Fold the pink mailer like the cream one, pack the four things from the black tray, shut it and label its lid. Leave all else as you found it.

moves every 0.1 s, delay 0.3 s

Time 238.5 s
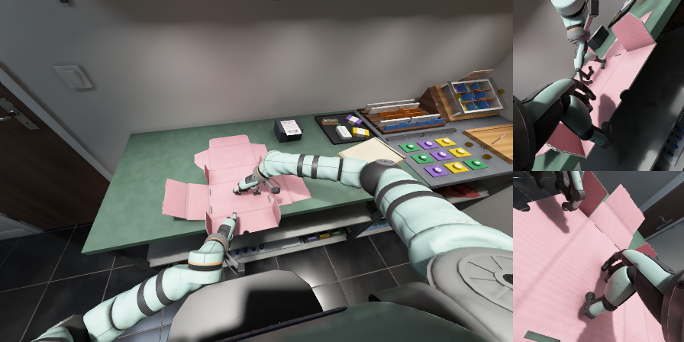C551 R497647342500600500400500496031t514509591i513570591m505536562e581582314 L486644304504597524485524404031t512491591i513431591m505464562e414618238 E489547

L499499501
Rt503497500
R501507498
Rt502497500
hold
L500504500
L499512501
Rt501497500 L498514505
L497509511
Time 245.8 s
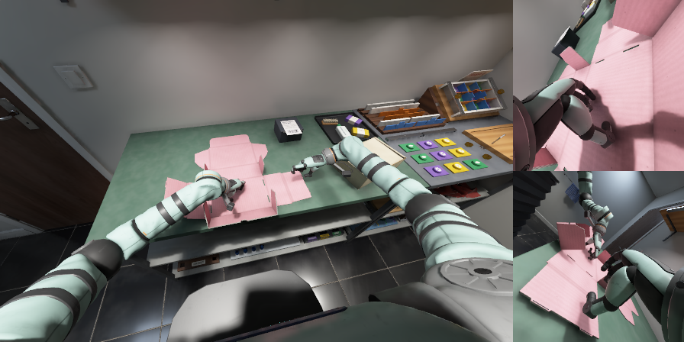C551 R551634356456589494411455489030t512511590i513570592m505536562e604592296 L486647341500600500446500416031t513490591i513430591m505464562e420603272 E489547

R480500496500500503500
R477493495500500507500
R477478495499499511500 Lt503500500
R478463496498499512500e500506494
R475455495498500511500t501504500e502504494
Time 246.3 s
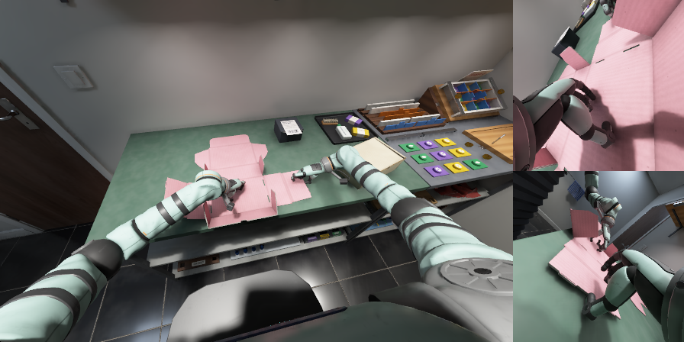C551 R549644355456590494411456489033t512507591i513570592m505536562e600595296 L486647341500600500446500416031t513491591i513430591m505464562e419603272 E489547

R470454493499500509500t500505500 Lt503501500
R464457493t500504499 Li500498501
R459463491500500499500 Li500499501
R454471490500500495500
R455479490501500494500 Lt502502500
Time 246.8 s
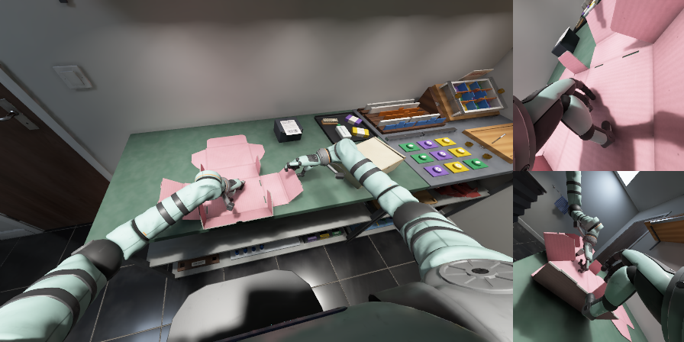C551 R537624353441581493420441489032t513509591i513570592m505536562e601596293 L486647341500600500446500416030t513490591i513429591m505464562e419603272 E489547

R471488493501500496500t500499500
Lt502503500
Li499500501
R500500500t501499500
hold
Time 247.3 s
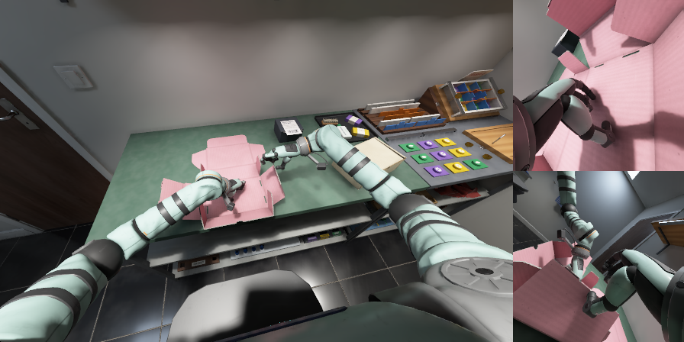C551 R516611348448585493416447489029t512511590i513570592m505536562e599594298 L486647341500600500446500416031t513490591i513429591m505464562e420603272 E489547

R494497499500500498500t501498501
R477488496501500493500
R464480493501500487500 Lt502503500
R471479494502500486500
R486483502503501487500i500497500
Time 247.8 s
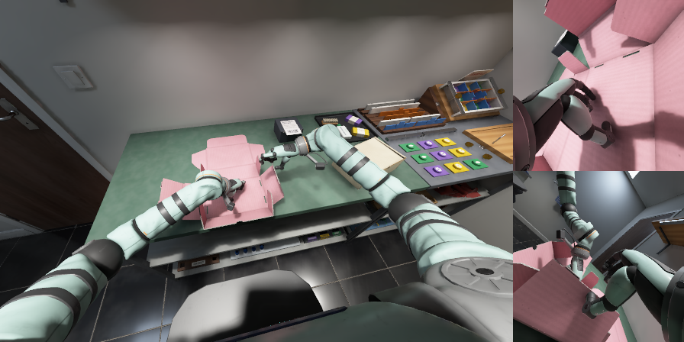C551 R515611348448585493415448489031t513510591i513570592m505536562e599593298 L486647341500600500446500416031t513491591i513430591m505464562e419603272 E489547

R497496521507501489500t499500500i501491500
R501508540510501491500i501489500
R502512547512502491500t499504499i500499499
R502513547513502491500t501511498i501495498m500500498
R503515544512501492500t501504499i501496500m500501500
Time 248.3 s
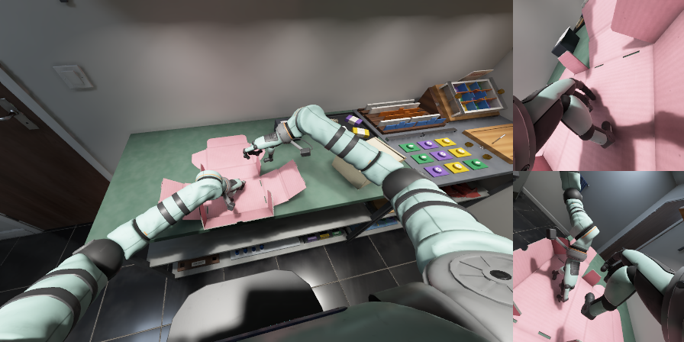C551 R505604350470595500405470487031t513508592i513566592m505536562e593582309 L486647341500600500446500416031t513491591i513430591m505464562e420603272 E489547

R503519538510501493500t501507500m500500501 Lt501503500
R502525526508502495500t500502500i500498501
R501529514505501497500
R501531505t501502500
R501528501t501504500
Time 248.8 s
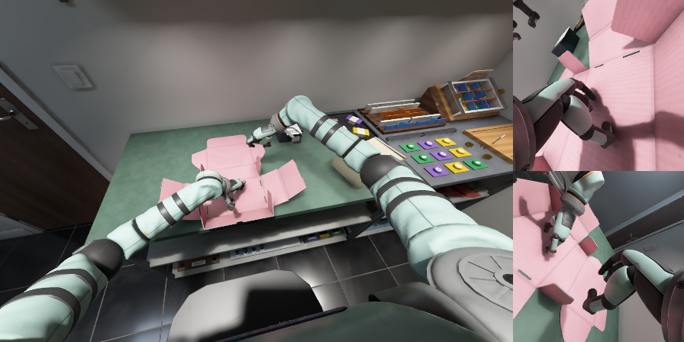C551 R507613375485597520402488485019t513516590i515558591m505537562e580579316 L486647341500600500446500416031t513491591i513430591m505464562e420603271 E489547

R500516500t501503499i501496498m500500499
R500504499t501509497i502490496m500500497
Rt500501500i500499500m500501500
Ri499504502m500500501
R499502500t500499501i500500502
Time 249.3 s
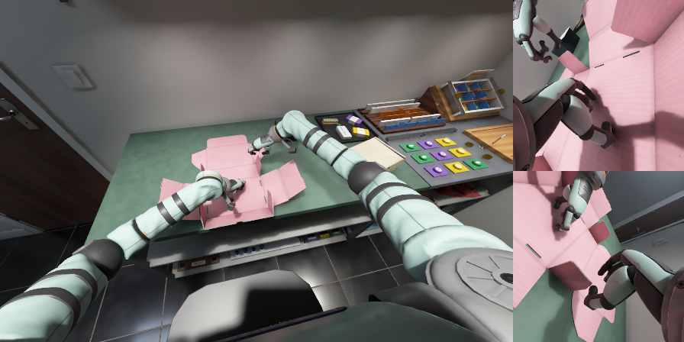C551 R507627379488596524402491485012t514521590i515555590m505536562e575584314 L486647341500600500446500416031t513491591i513430591m505464562e420603271 E489547

R499511500t500503501i500496501
R499518500t500504500
R499517499t500504500i500495500 Lt501503501
R500513499t500503500i500495500
R500506500i501495500
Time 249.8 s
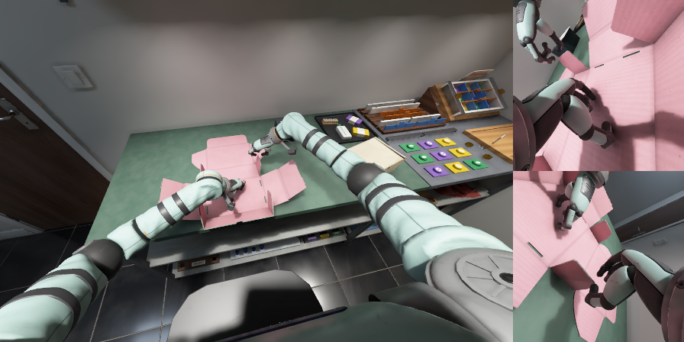C551 R507631379488596524402491485007t514524590i515552592m505536562e573586313 L486647341500600500446500416031t513491591i513430591m505464562e420603271 E489547

R500504499t500502500i501495500 Lt501504500
Rt500503500i501495500
Rt500504500i500499500
Rt500504500
Rt500505500
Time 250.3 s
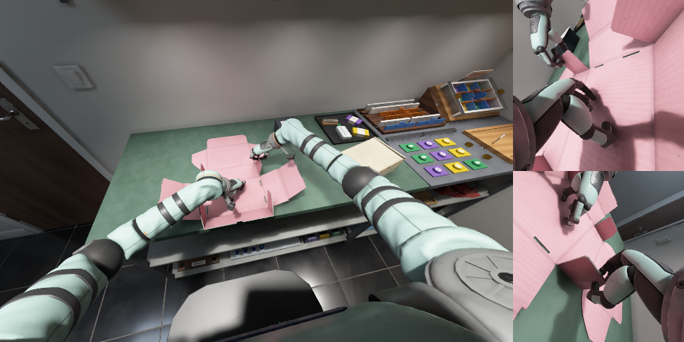C551 R507635379487596524402491485000t515528591i516545592m505536559e572587313 L486647341500600500446500416031t513490591i513430591m505464562e420603272 E489547

Rt500502499i500496498
Rt501508495i502490494m500501501
Rt502513491i503486490m500501499
R500502498t502514490i503485489m500500498
R501499495501500500500t502515491m500500498
R501496490503501500500i503485489m500500498 Li500499501
R502492483505501500500m500500497
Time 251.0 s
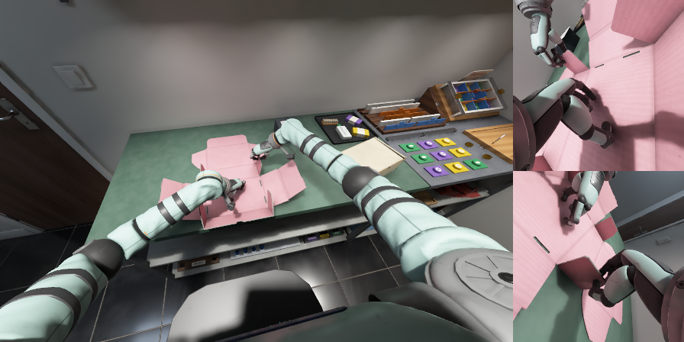C551 R507635379487596524402491485000t514532590i516544592m505537558e572587313 L486647341500600500446500416031t513491591i513430591m505464562e420603272 E489547

R503490476506500500500
R503492469506500501500
R504496465507500501500m500501498e533508481 Li499498500
R505504463508500501500 Lt499501500
R505512463507500501500 Lt499500500
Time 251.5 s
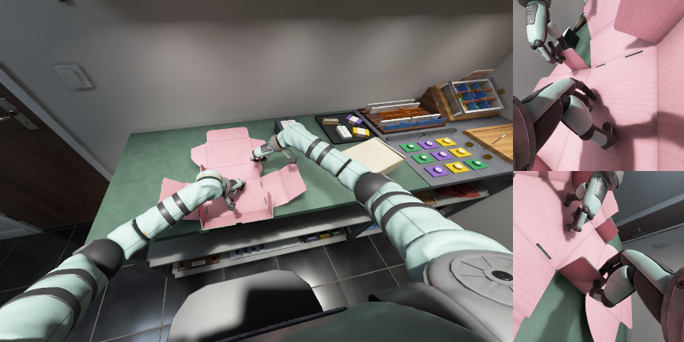C551 R508631372487594532401492486000t513533590i516544592m505537554e585591307 L487647341500600500446500416033t514493591i513431592m505464562e420603271 E489547

R505521466505500501500
R504526474504500501500 Lt499500500
R502521488502500500500 Lt499500500
R500513499
hold
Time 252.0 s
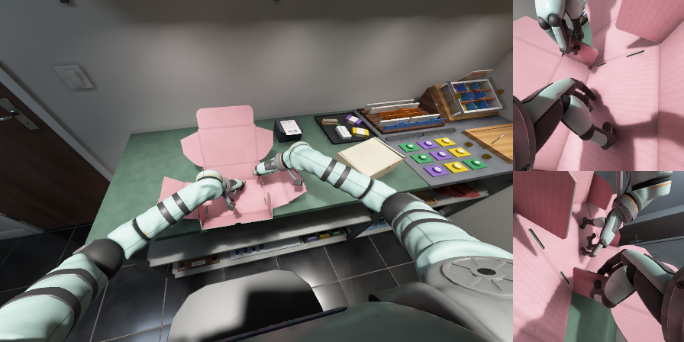C550 R511634354485588545401491486000t513532590i516544592m506538551e597598296 L486647342500600500446500416033t513492591i513429591m505464562e420603273 E489547

Li500501500
hold
Lt500501500
L497506502t500501500i500502500
L497500502t500500501
L498490502t500497500i500505500
L499469501t501491499i501509500
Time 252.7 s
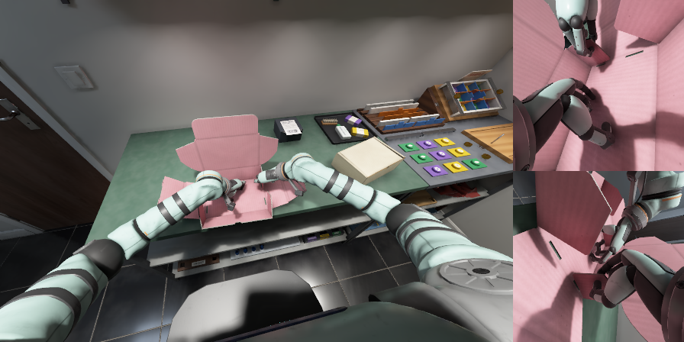C550 R511636352485587547401491486000t512532590i516543592m506538550e598599295 L486647342500600500446500416032t512491591i513429591m505464562e419603273 E489547

L498452498501501500500t502489499i502512500
L492451490502506500500t502489499i501508500
L487459484503512500500t501493500i500505500
L482473481504516501500t499501500i500503499
L479485479505517502500t500497498i502509496m500500498
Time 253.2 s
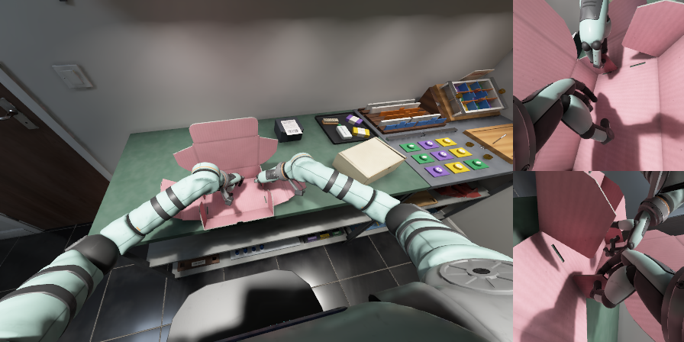C551 R511637352485587547401491486000t512532590i516543592m506538550e598599293 L485633340500600501445501417018t514482590i514440591m505464562e414598274 E489547

L479492477505518501500t500502500i500501500m500500501
L479494477505518501500t501499500m500500501
L479495478505518501500t500496499i500502500m500500499
L478496478504518501500t500498500i500499501m500499500
L479496477504518502500
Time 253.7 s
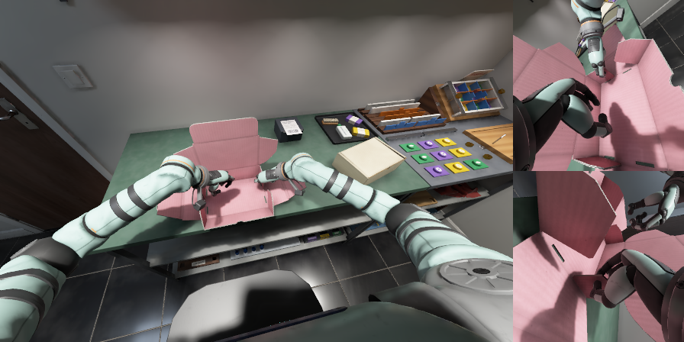C551 R511637352485587547401491486000t512532590i516543592m506538550e598599293 L475622329499599511422506438010t514478590i515447590m505464562e398592266 E489547

L480497478505517502500m500500501
L481502481504516501500t500501501
L485507484503513500500
L492505491502507500500
hold
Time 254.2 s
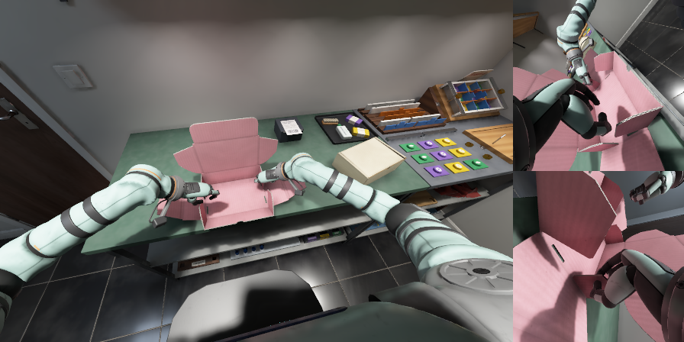C551 R511637352485587547401491486000t512532590i516543592m506538550e598599293 L464620318502598520406508467009t514476590i515445592m505463562e386587254 E489547

hold
hold
hold
hold
L500500499
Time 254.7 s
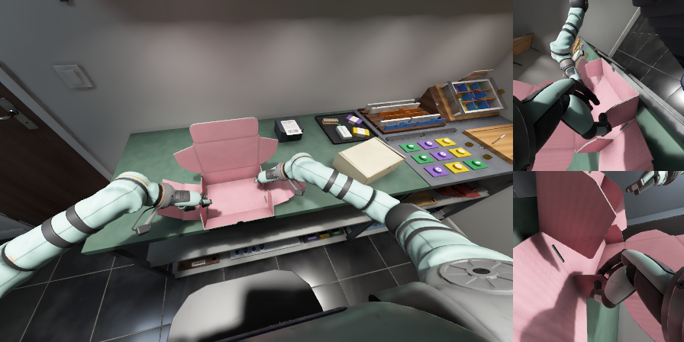C551 R511637352485587547401491486000t512532590i516543592m506538550e598599293 L461622314504597523403509476010t514477591i515445592m505463562e385586251 E489547

hold
hold
L501501499t500499500
L503509499500497500500t500495500i500505500
L504518500500495500500e508516495
L503518500i500505500e508516494
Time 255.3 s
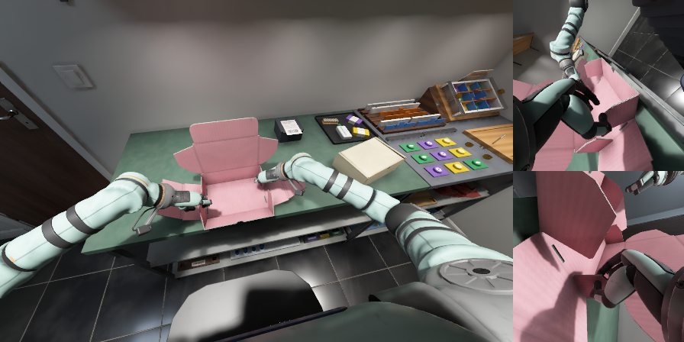C551 R511637352485587547401491486000t512532590i516543592m506538550e598599293 L461623314504597522403509476010t514477591i515445592m505463562e385587251 E489547

L501513499500499500500i501505500
L500507499t500499500i500505500
Lt500503500i500505500
Li501505500
Lt501498499i501501499
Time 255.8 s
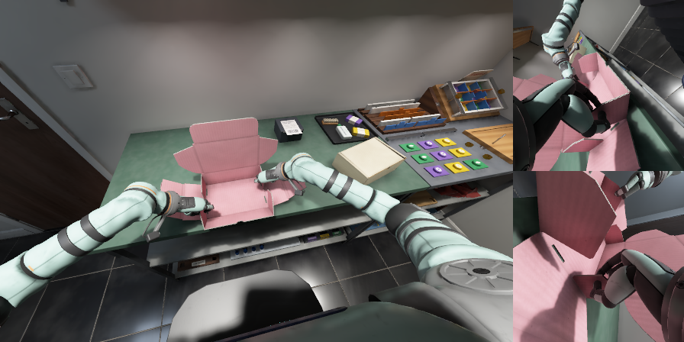C551 R511637352485587547401491486000t512532590i516543592m506538550e598599293 L462631314503597522405509471002t514473591i515452592m505463562e388593248 E489547

Lt501491497i501505496m500500499
Lt502486494i502510493m500500497
Lt502483491i502512491
L501499501i502509494m500500497
L500499505t502483491i502511494m500500497
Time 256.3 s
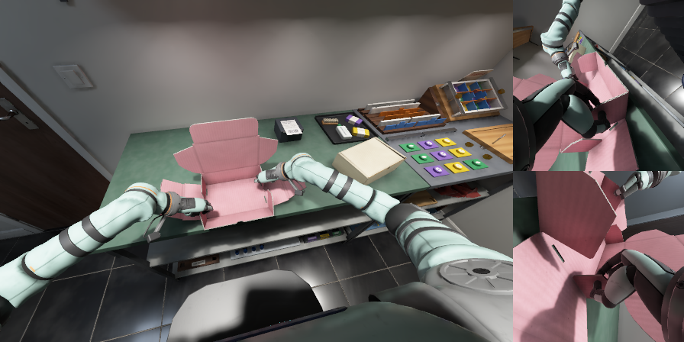C551 R511637352485587547401491486000t512532590i516543592m506538550e598599293 L462631314502597522405509471000t515472590i516458590m505463562e388593248 E489547

L499499509501499501500
L498501515503499501500t502483490i502511493m500500497
L497504520504500501500
L496508523504500501500
L496511523504499501500m500500498
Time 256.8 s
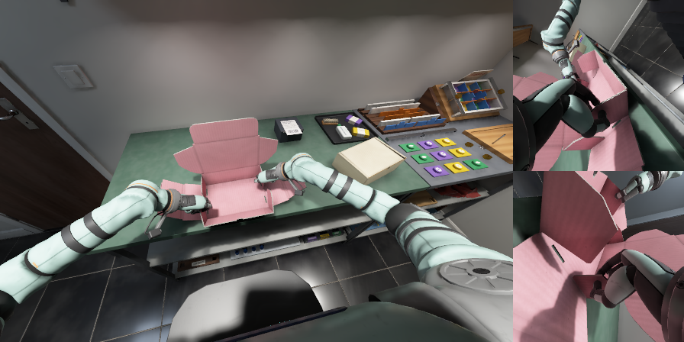C551 R511637352485587547401491486000t512532590i516543592m506538550e598599293 L461631317501597523405508471000t515471591i517460590m505462558e388593250 E489547

L496514520504499501500
L496515516504500501500i503511491m500500498
L497511510
R500504499
Lm500501499
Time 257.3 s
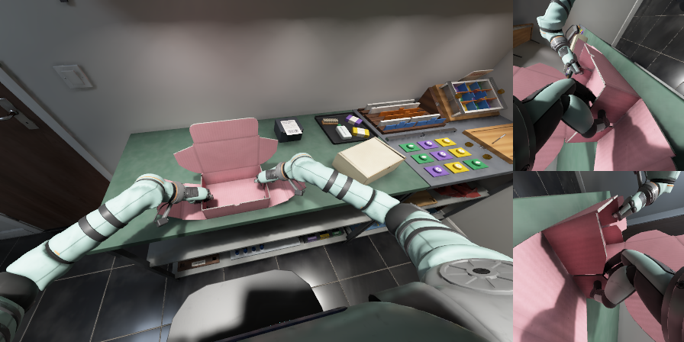C551 R511637352485587547401491486000t512532590i516543592m506538550e598599294 L459636330500595531405509471000t515471590i517459590m505461554e392595255 E489547

hold
hold
R498501501500502496500 L499506502
R495498503501505491500 L499504501
R492497504502509492500 L500503500
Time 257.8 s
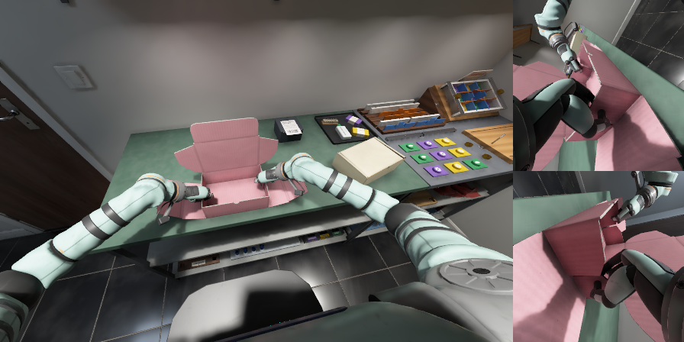C551 R511637353485587547401491486000t512532590i516543592m506538550e598599294 L459636331499595531405509471000t516471589i516459590m505461552e393595255 E489547

R492498503502514496500 L500502499
R492499502502517499500 L500500498
R492499501503518500500 L501499497
R493499501503518499500 L501499497
R493499501503518499500
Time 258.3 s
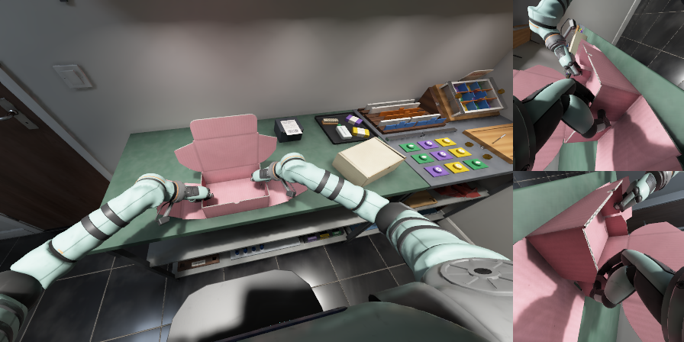C551 R508636353503587550400500506000t512532590i516543592m506538552e592602294 L459636330499595531405509471000t515471590i516459590m505461552e393595254 E489547

R493500500505518499500
R494500500508516498500
R495500500511512496500
R497500499514508493500 L501501498
R499499499515506492500
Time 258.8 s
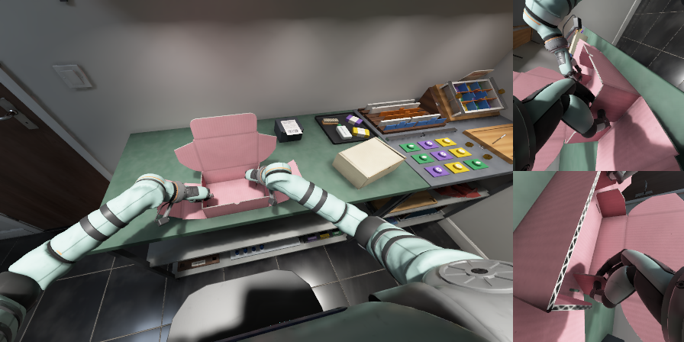C551 R505636354522582553407500538000t512532590i516543592m505538552e580612288 L460635329499595531405509471000t515470590i516458590m505462552e393595254 E489547

R499500499516504492500
R499500499516502492500
R500500499516502492500t505516490i503486490
R500501499517501491500
R500501499516500491500
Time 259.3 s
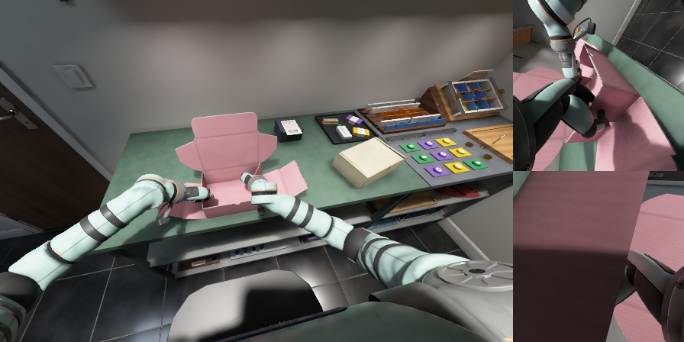C551 R504636355536563568412500547000t512532591i516543592m505538552e575616284 L460635329499595531405509471000t515470590i516458590m505462552e393595254 E489547

R500501499511500494500
R500500499505500497500
hold
hold
Lt502489495i502508494
